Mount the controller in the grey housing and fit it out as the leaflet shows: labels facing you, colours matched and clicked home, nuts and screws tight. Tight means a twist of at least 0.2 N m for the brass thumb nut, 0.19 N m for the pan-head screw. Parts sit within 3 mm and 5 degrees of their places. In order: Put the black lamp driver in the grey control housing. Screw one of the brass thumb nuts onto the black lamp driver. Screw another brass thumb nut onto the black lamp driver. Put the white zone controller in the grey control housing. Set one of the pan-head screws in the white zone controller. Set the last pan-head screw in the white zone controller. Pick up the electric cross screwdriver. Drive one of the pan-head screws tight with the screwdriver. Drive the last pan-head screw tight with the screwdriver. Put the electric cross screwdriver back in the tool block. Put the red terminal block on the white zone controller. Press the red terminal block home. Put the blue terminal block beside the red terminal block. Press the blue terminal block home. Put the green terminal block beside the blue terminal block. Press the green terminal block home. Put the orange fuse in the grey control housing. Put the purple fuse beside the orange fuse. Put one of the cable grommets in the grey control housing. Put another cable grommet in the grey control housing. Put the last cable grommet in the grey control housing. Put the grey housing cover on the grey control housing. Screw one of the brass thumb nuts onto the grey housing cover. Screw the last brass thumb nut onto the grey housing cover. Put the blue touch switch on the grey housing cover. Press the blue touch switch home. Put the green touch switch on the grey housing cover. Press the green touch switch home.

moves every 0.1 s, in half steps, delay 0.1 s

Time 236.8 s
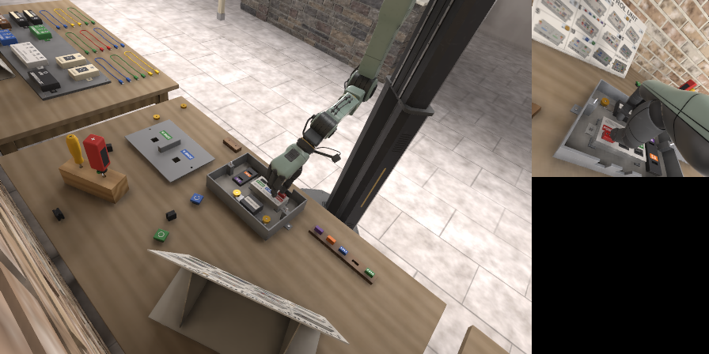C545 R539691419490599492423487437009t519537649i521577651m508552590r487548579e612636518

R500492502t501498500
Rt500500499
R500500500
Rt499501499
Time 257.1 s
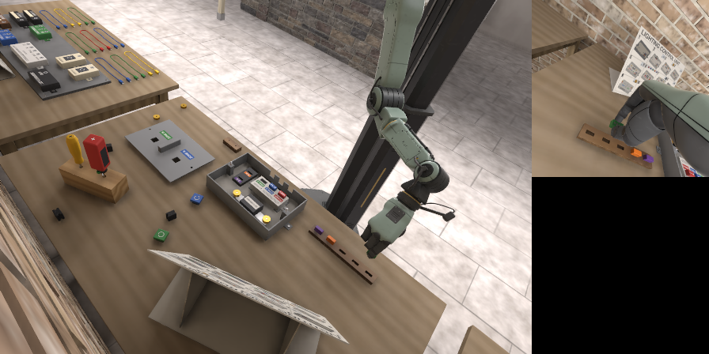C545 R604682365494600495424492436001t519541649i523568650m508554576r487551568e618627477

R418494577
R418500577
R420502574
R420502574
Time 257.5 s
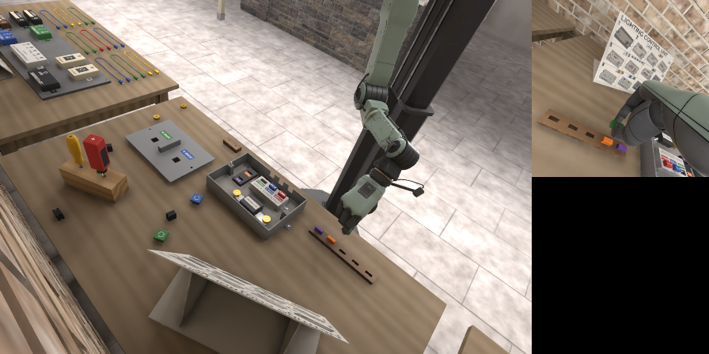C545 R586680382495600495424493436001t519541649i523568650m508554576r487552567e613633494

R420500574500502502500
R420500574
R420502574
R420500574
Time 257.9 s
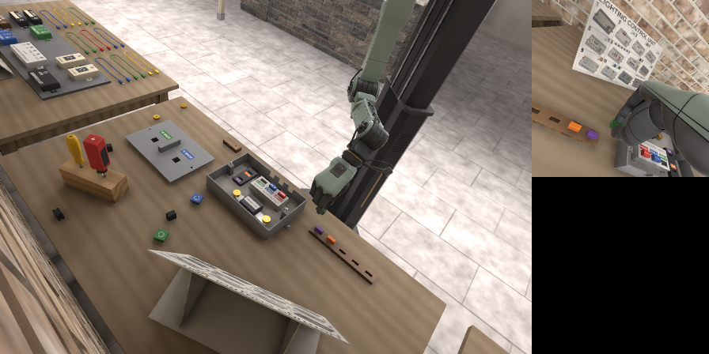C545 R568680399494600495423493436001t519541649i523568650m508554576r487552567e611635508

R420500574
R421500572
R421502572
R420506574
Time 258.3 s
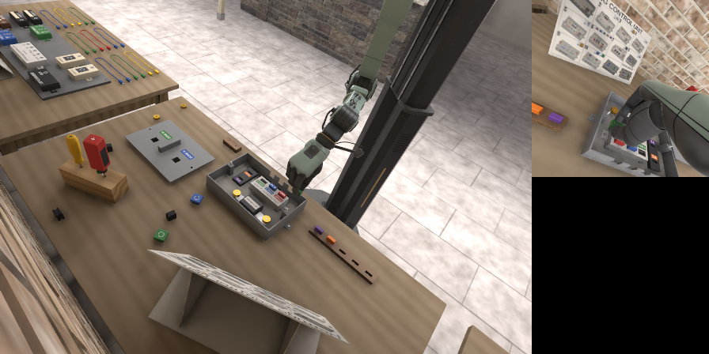C545 R550680415495600495423492436001t519541649i523568650m508554576r487552567e612636518

R421510572500502502500
R427526569
R437542558t503516495
R459550537
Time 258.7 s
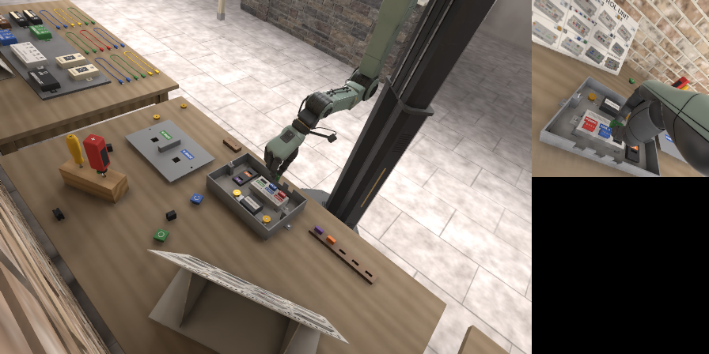C545 R533683432495600495423492437001t519541649i523568650m508554576r487552567e614636521

R479546519
R493528508
hold
hold
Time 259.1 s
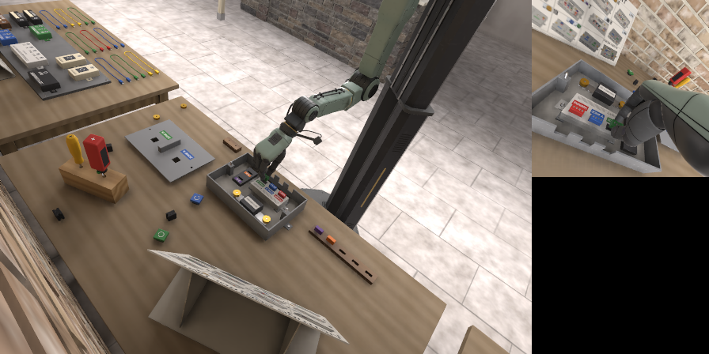C545 R527692437494600495423492437001t520541649i523568650m508554576r487552567e614636521

hold
hold
hold
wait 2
R500506498500500498500
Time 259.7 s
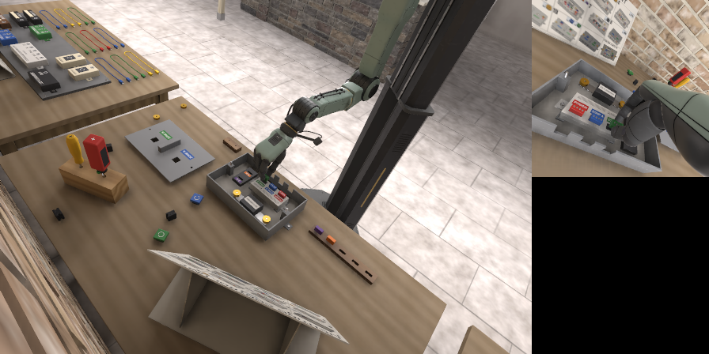C545 R527692437494600495423492437001t520541649i523568650m508554576r487552567e614636521

R498510498500498498500
R498510498
R498510500
R500512500
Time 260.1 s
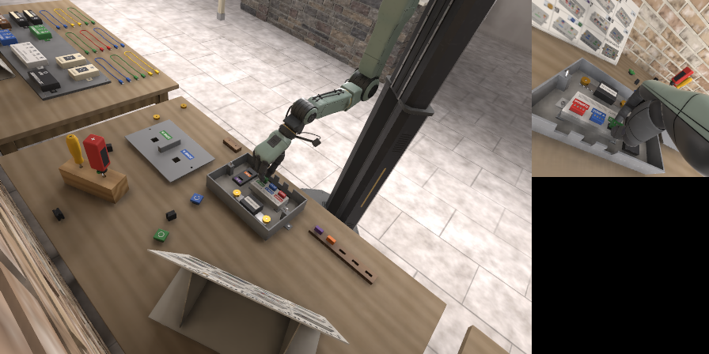C545 R527694437495600495423493436001t520541649i523568650m508554576r487552567e614636521

R500514502
R500516502502500498500
R500500500502500500500
hold
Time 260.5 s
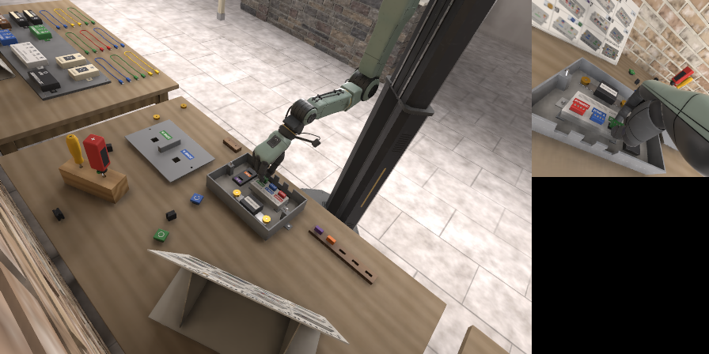C545 R527694437495600495423493436001t520541649i523568650m508554576r487552567e614636520

hold
hold
hold
hold
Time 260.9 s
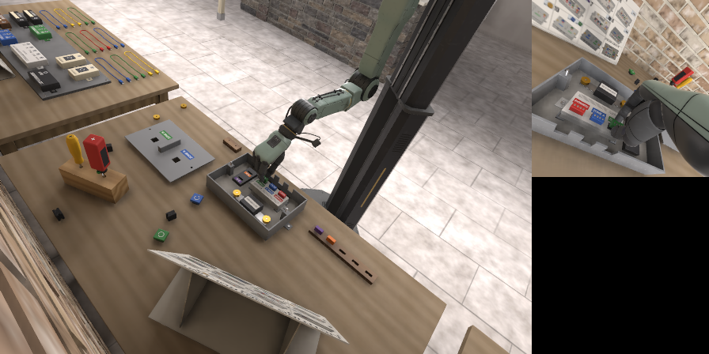C545 R527694437494600495423493436001t520541649i523569650m508554576r487552567e614636521

R500504502500502498500
R502504502
Rt504515495
R503504504
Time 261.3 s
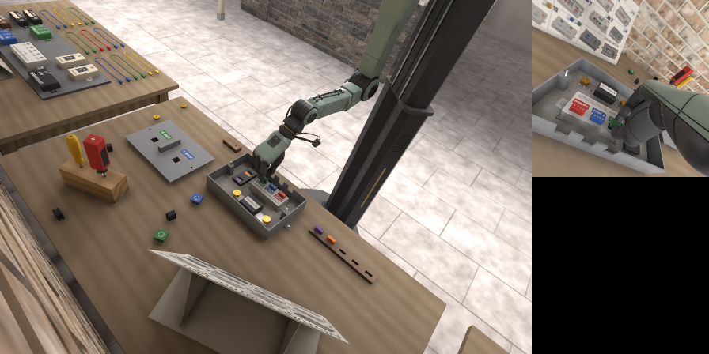C545 R527694437495600495423493437001t520541649i523569650m508554576r487552567e614636521

hold
R500502500
hold
hold
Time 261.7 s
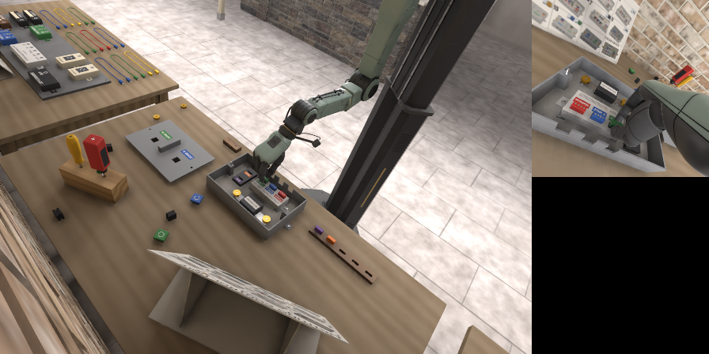C545 R527695437495600495423493437001t521541649i523569650m508554576r487552567e614636521

R500500498
R502500498
hold
R500500502
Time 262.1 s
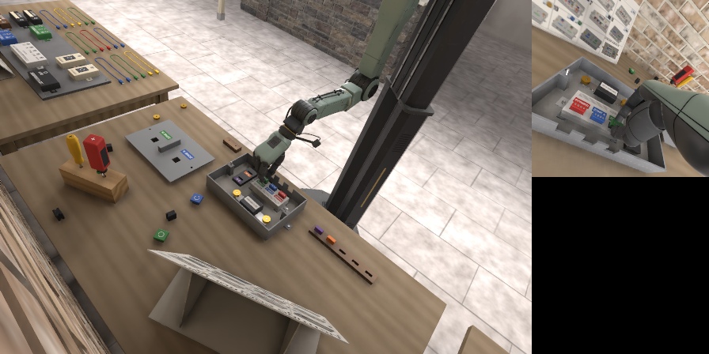C545 R527695437495600495423493437001t521541648i523569650m508554576r487552567e614636521

hold
hold
hold
hold
R500504500
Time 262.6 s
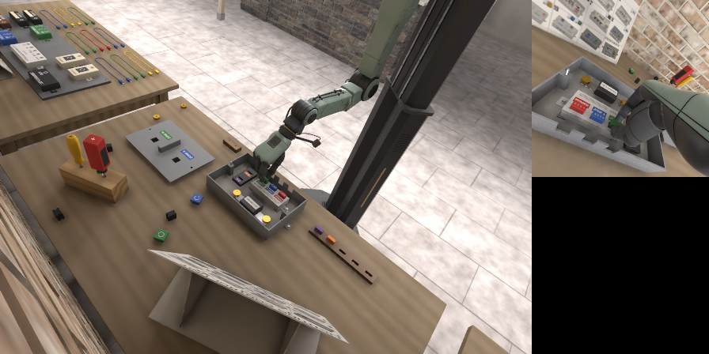C545 R527695437495600495423493437001t521541648i523569650m508554576r487552567e614636521

R500508500
R500510500
hold
R500506500
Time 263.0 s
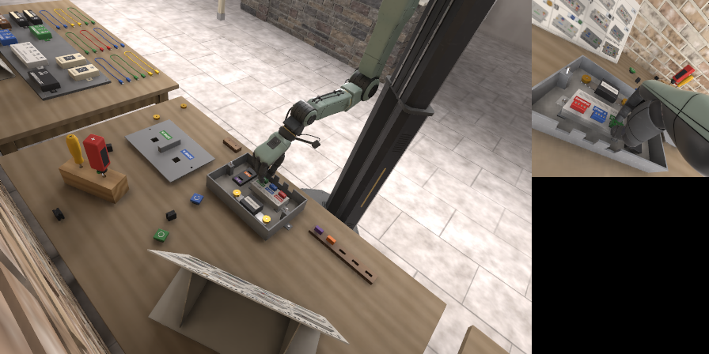C545 R527696437495600495423493437001t521542648i523569650m508554576r487552567e614636521

hold
hold
R500500500
hold
Rt501515495i501486495
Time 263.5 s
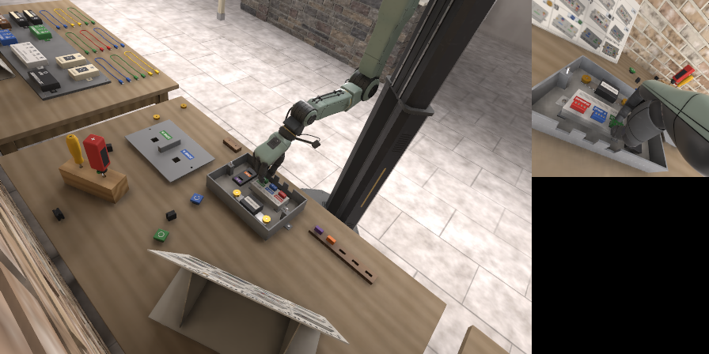C545 R527696437495600495423493437001t521541648i523569650m508554576r487552567e614636521

hold
R500500500
hold
hold
hold
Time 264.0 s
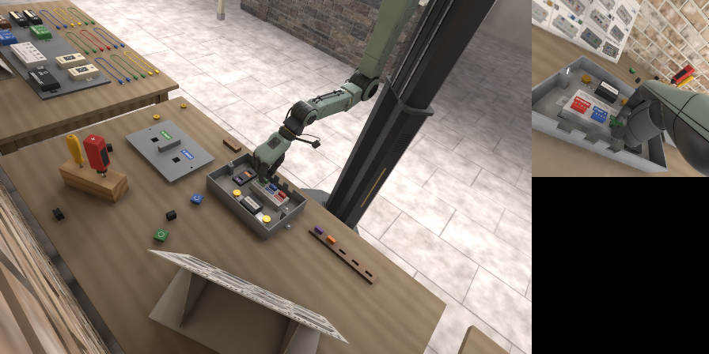C545 R527696437495600495423493437001t520541648i522569650m508554576r487552567e614636521

Ri502487496
R500502500t501507498i501494498
R500504500t500499500i500499500
R500506500i500500499
Rt500499500i500501500
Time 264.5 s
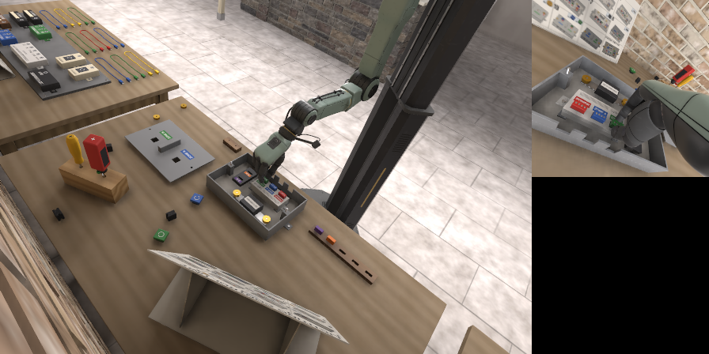C545 R527696437495600495423493437001t520541648i521570650m508553576r487552567e614636521

hold
Rt501499500i500502500
Rt500495500i499507500m500500501r500499501
Rt500494500i499508500m500499506r500498506
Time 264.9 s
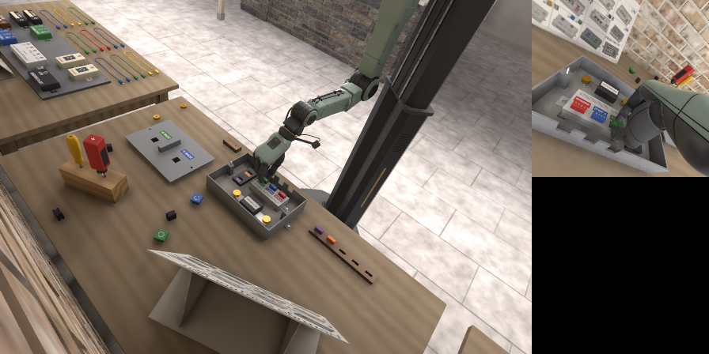C545 R527696437495600495423493437004t520539648i522570650m508554576r487552567e614636521

Ri499509500m500499505r500497508
Rt500499500i499508501m500499509r500497508
Rt500502500i499506501m500500505r500499506
Rm500501505r500500504
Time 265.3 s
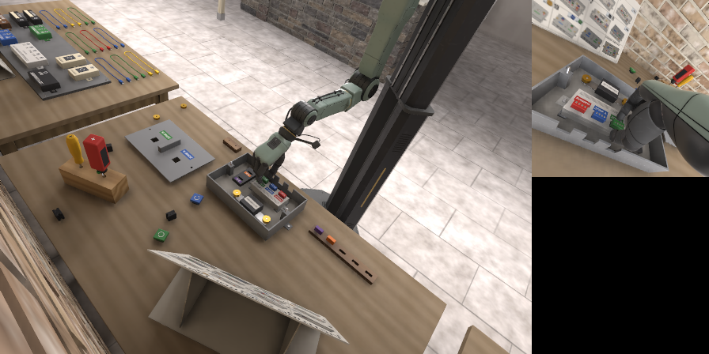C545 R527696437495600495423493437012t520534648i521577649m508552582r487549575e614636521

Ri499502501m500500503r500500503
R498502500m500500503
R498496500i499501501m499500503
R500490500i499500500
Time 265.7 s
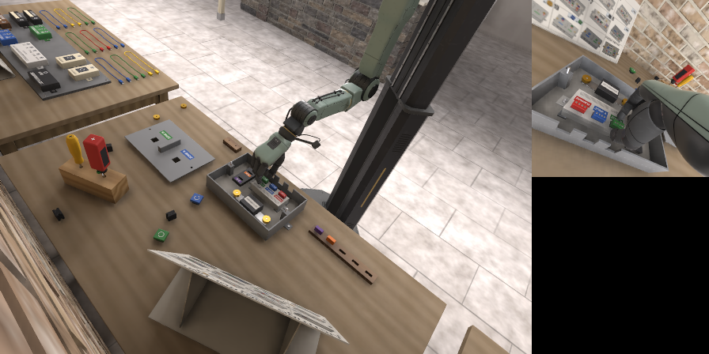C545 R527696437495600495423493437011t520536649i520579650m508552587r487548579e614636521

R495478497498500502500i500498500
R491468494495500507500i501496499m500500501
R486474491495500507500
R479490488495500507500
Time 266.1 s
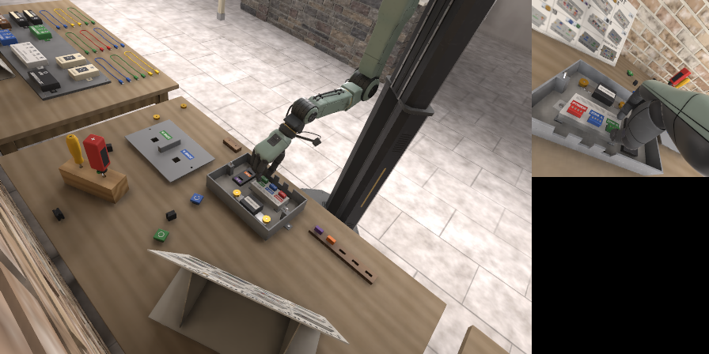C545 R526691436493599493423490437011t520536649i520579651m508552589r487548580e614636521

R481504488
R492512493
R498514498
R500516502
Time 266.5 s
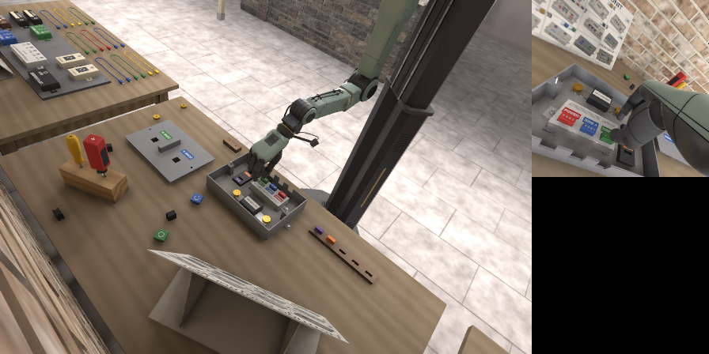C545 R523691434490599491423486437009t520536648i521577650m508552590r487548580e613636520

R502522502
R500524502t499498501
R498524500
Rt499496501
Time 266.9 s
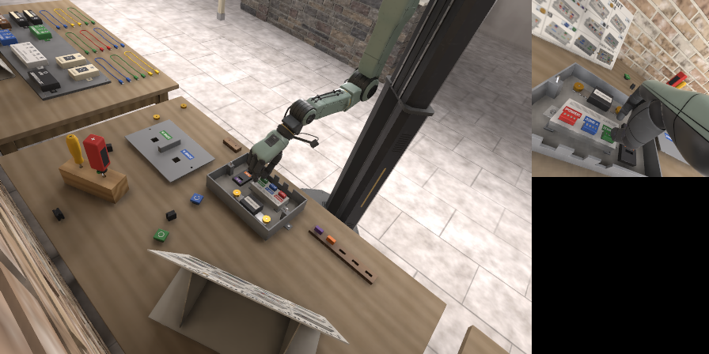C545 R523692434489599491423486437007t520538648i521577650m508552590r487548580e612636519

R500518500t499496501
R500508502t499495501
R498498502t499495502
R498490500t499495502
